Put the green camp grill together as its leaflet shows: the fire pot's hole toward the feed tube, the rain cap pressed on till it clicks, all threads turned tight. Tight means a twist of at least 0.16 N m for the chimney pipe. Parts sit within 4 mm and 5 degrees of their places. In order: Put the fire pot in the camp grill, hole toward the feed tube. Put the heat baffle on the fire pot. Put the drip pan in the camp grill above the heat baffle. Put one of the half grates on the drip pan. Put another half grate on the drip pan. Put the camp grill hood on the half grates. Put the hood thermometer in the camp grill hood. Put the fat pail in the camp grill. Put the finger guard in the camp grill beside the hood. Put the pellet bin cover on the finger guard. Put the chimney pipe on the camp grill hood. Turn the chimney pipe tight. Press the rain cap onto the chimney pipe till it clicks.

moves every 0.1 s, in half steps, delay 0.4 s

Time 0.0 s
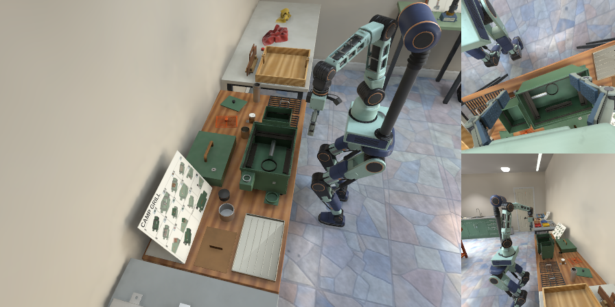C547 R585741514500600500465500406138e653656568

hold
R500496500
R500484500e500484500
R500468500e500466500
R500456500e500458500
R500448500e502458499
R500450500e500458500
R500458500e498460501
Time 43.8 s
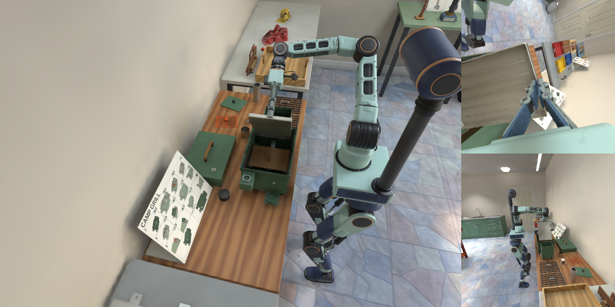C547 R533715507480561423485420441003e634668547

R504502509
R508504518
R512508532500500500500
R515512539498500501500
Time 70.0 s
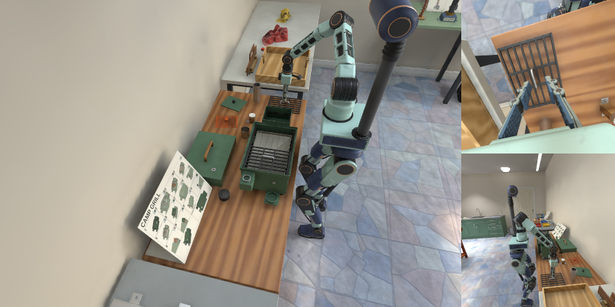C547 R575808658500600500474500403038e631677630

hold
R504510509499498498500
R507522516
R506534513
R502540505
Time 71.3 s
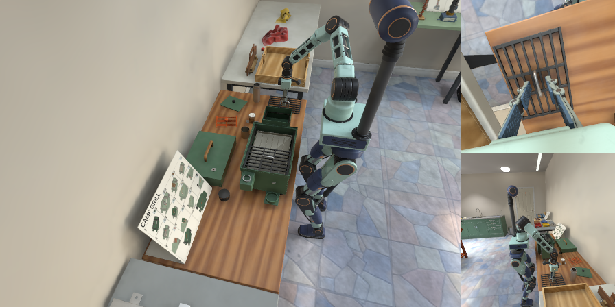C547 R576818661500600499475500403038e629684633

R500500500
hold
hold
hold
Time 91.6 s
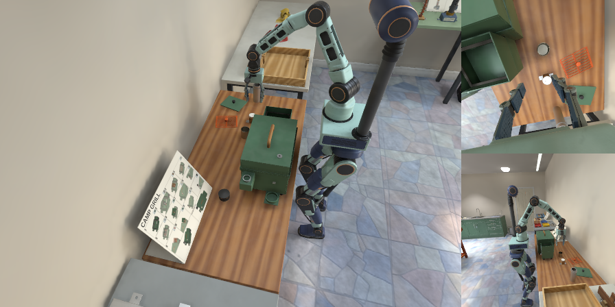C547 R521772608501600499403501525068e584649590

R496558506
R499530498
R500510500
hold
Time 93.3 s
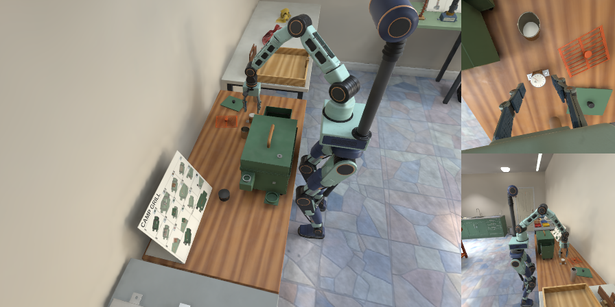C547 R519801619500600500403500525068e573665600

R500524500
R500512500
hold
hold
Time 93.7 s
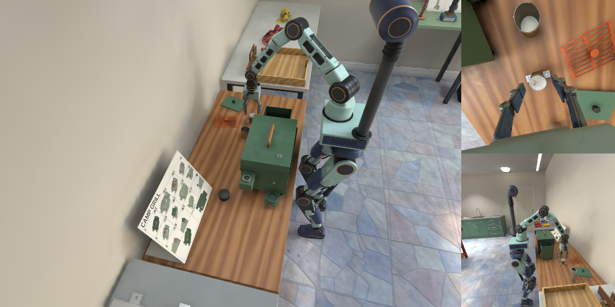C547 R519808620500600500403500525068e570669602

hold
R500500500500500500460
R500500500500500500460
R500500500500500500460
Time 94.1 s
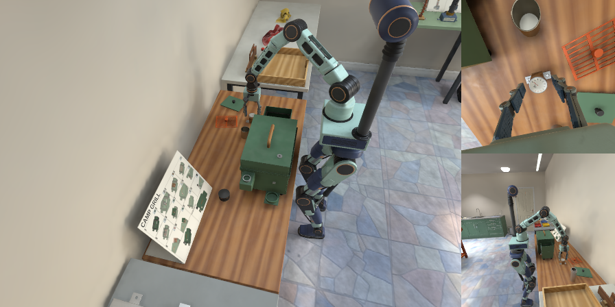C547 R519810620500600500403500525068e569670602

R500500500500500500460
R500500500500500500460
R500500500500500500490
R500500500500500500490
R500500500500500500490
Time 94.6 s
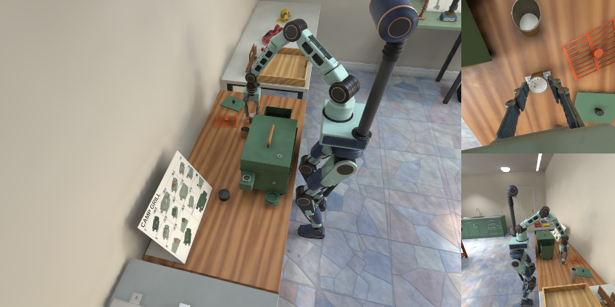C547 R519810620500600500403500525043e569670602

hold
hold
hold
hold
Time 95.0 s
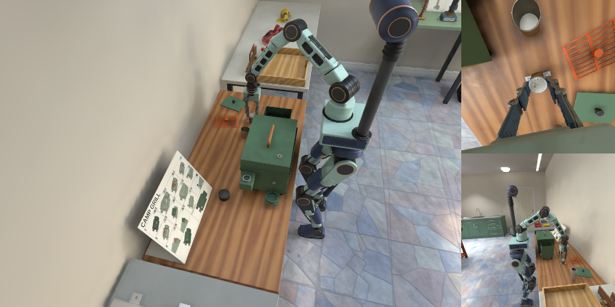C547 R519810620500600500403500525042e569670602

R500474500
R500446500
R498416501e538452488
R499398498e547444482
R496388486e545440467
R489386470e539442459
R484392450e532446449
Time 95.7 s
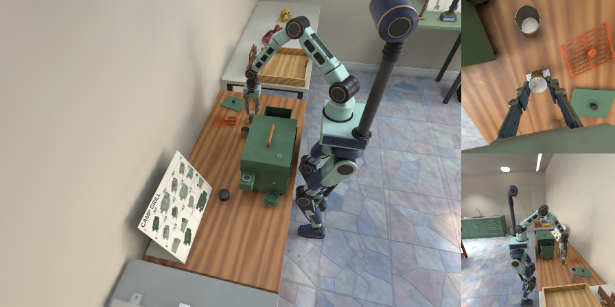C547 R519799620500600500403500525042e574663600

R482402429e526452445
R483414416e525458443
R488418409e525462443
R493424405
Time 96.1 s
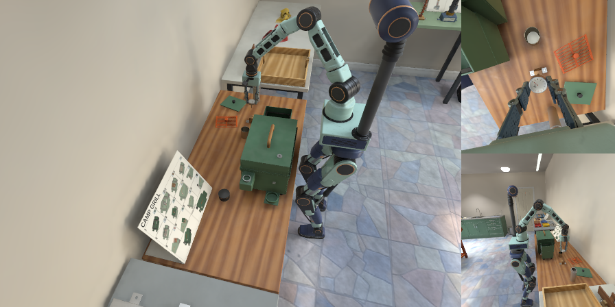C547 R517774613500600500403500525042e583650591

R497428403500500500500
R502434396
R508438394
R510442393
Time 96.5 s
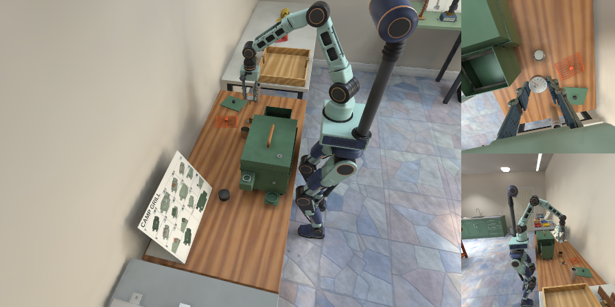C547 R515756593500600501403500525042e589641578

R515446391497500499500
R520452391
R524454391
R529458387
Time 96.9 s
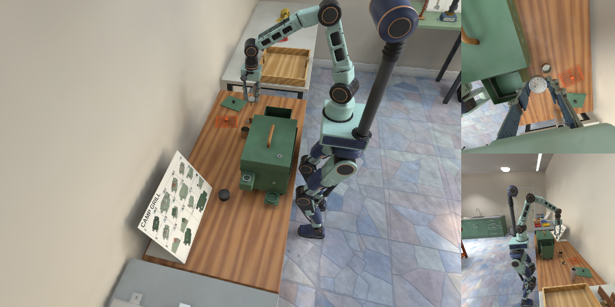C547 R516742570499600501403499525042e596635565

R533466387
R537472385
R540478388
R547486388
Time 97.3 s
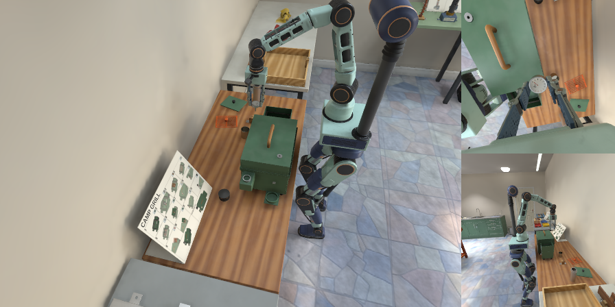C547 R522732546500600501403499525042e604632556

R549496389
R551512392
R553530398498498501500
R547552414
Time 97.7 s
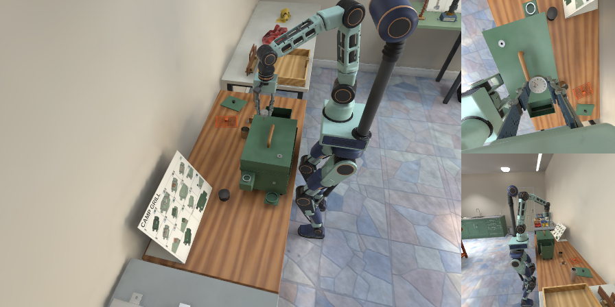C547 R532727521500600501403500525042e610631550

R539568435e459506501
R522568462e456508504
R509556485
R504530494
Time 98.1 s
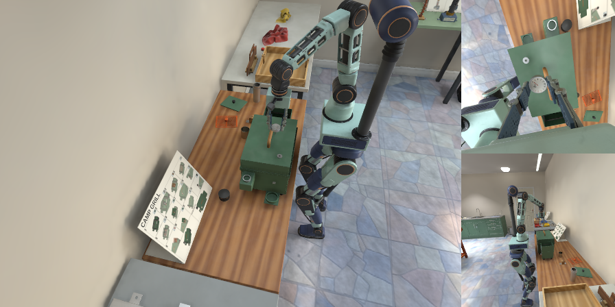C547 R543733499499600501403499524042e608631547

R500510500
hold
hold
R500498500
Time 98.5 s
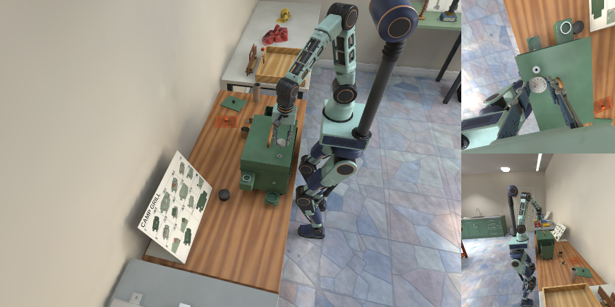C547 R546745493500600500403500524042e601633548

hold
hold
hold
R496506486
R493512475
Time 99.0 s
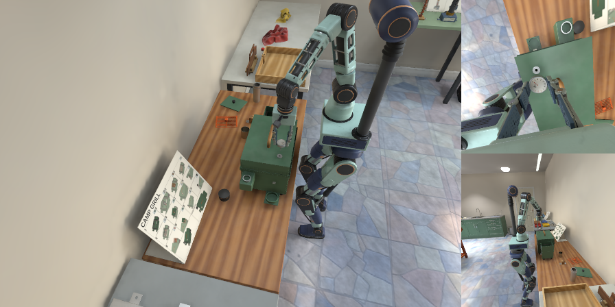C547 R546745494500600500403500524042e601633548

R493516475
R495516483
R498510490
hold
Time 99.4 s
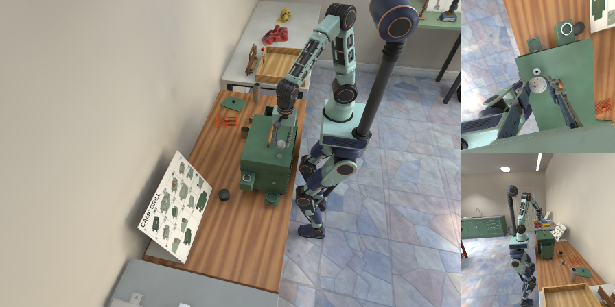C547 R546746491500600500403500524042e597634547

hold
hold
R500502500
R500506500
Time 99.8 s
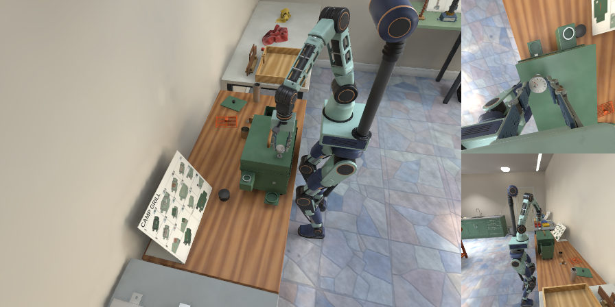C547 R545749488500600500403500524042e594635546

R500508500
R500510500
R500510500
R500510500
R498510501
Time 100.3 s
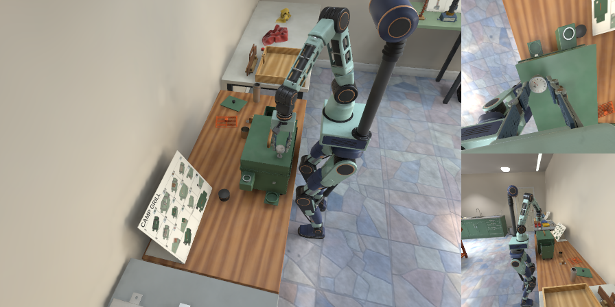C547 R545749488500600500403500524042e593635546

R498512501
R499512498
R499510498
R500510500
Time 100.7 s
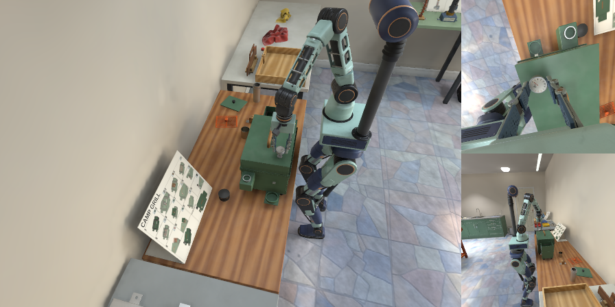C547 R545752488500600500403500524042e592635546

R500510500
R500510500
R500510500
R500510500
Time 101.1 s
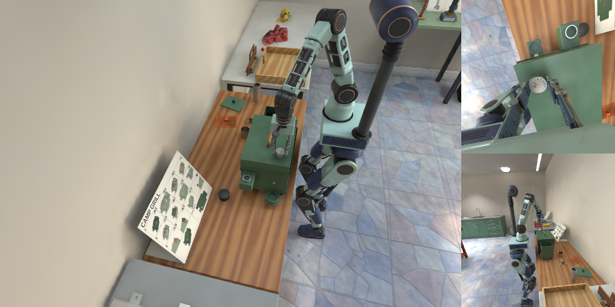C547 R545754488500600500403500524042e590636546

R500510500
R502510499
R502510499
R500510500
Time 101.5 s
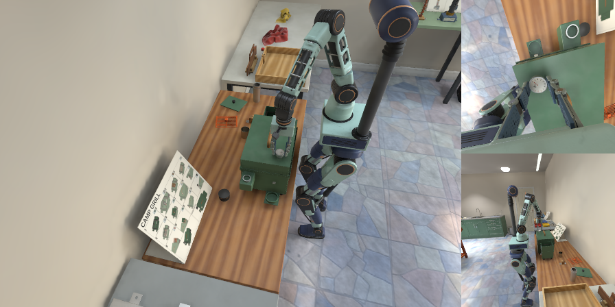C547 R545756489500600500403500524042e589637546

R500512500
R500508500
R500500500
hold
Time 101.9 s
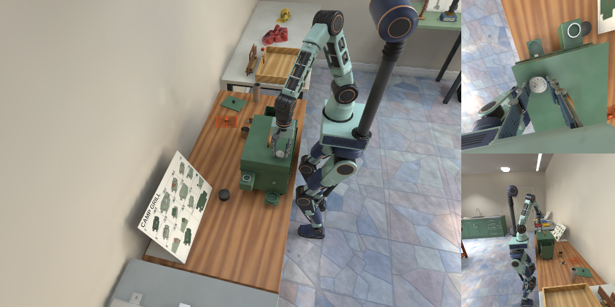C547 R545759488500600500403500524042e588637545

hold
hold
hold
hold
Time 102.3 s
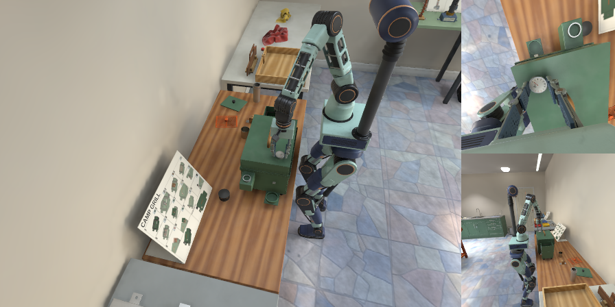C547 R545759488500600500403500524042e587637545

R500500500500500500517
hold
R501500502
hold
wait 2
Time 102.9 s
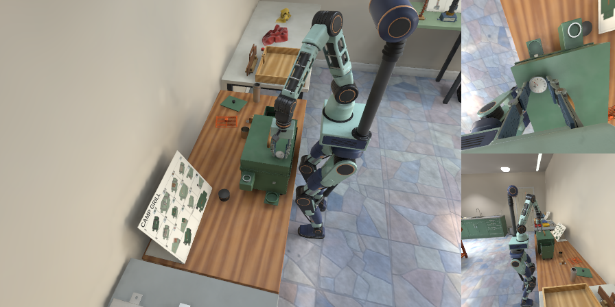C547 R545759488500600500403500524050e587637545

R500474500500500500519
R497446503
R491426524502500499500
R480420548505500498500
R469432577509500496500
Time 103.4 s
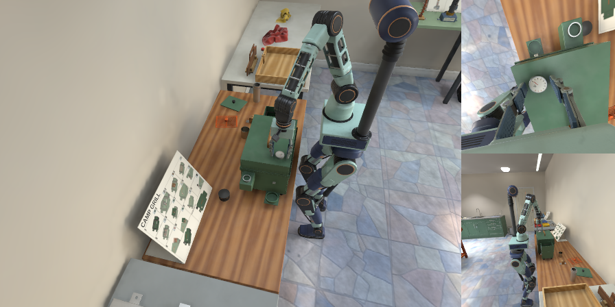C547 R545759489500600500403500524059e589637545

R460452598509500496500
R455468612512502497500
R457482615512502497500
R455494616512500497500
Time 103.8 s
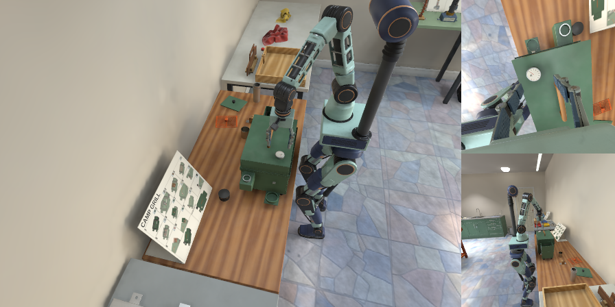C547 R542743496500600502403500524078e600633548

R455504616512500497500
R455512616510500498500
R455518616510500498500e466512532
R458528613510500498500e460516537
